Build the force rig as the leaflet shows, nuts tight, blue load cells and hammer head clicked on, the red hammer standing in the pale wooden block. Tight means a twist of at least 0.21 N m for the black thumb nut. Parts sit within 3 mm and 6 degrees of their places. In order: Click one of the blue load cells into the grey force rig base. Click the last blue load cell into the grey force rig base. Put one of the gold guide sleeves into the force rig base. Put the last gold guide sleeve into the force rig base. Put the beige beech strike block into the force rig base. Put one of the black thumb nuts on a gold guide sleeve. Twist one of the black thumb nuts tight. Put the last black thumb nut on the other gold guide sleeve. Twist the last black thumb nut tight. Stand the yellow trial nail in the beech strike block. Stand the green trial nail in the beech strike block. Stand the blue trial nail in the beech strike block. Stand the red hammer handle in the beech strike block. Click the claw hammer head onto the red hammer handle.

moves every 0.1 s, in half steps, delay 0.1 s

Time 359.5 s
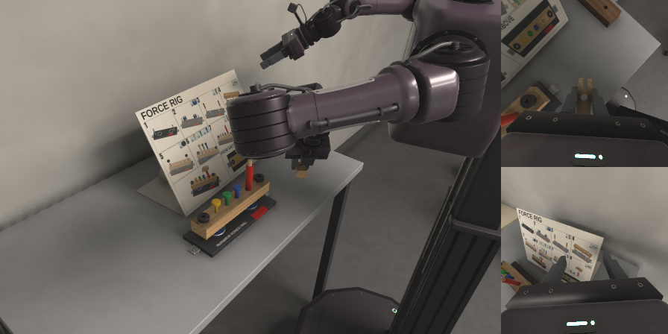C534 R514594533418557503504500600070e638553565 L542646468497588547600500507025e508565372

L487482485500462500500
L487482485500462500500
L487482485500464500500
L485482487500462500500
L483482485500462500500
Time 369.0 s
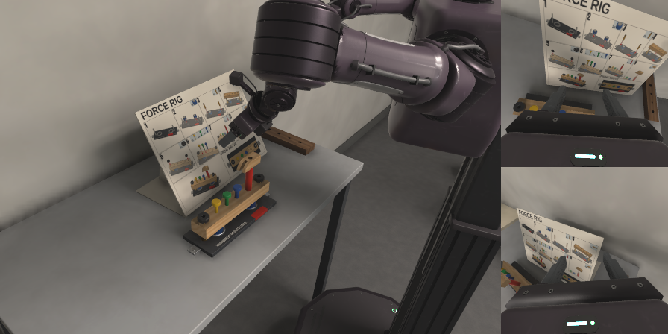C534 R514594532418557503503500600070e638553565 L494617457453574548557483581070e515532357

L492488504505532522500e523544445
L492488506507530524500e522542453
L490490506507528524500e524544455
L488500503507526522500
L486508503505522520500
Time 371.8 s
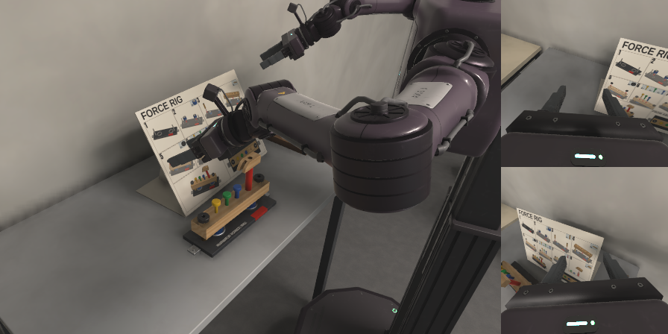C534 R514594532418557503504500600070e638552565 L466610421422557526531499595070e535550327

L478492459498484500500e500498500
L495498484498494500500
L500498496
hold
hold
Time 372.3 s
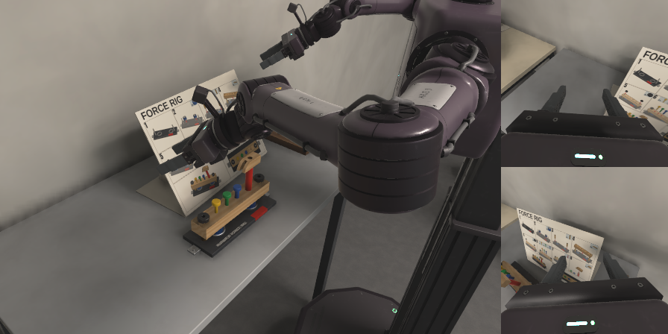C534 R514594532418557503504500600070e638553565 L462609413420557518522500598070e537549327

hold
hold
hold
hold
hold
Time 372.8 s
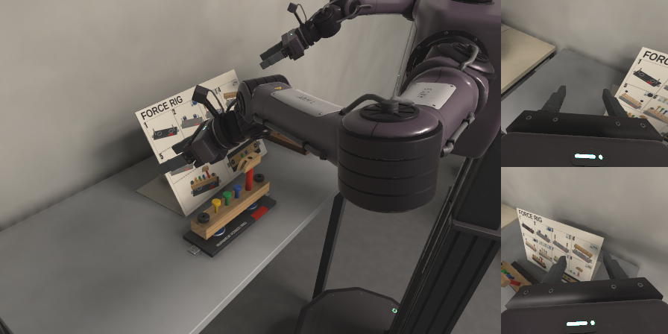C534 R514594532418557503504500600070e638553565 L462609414420557518522500598070e537549327

hold
hold
hold
hold
hold
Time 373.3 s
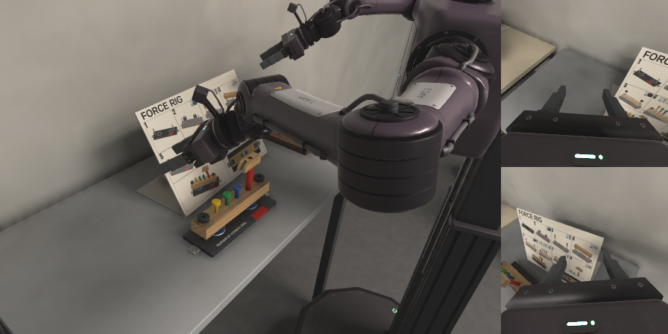C534 R514594532418557503504500600070e638553565 L462609414420557518522500598070e537549327

done
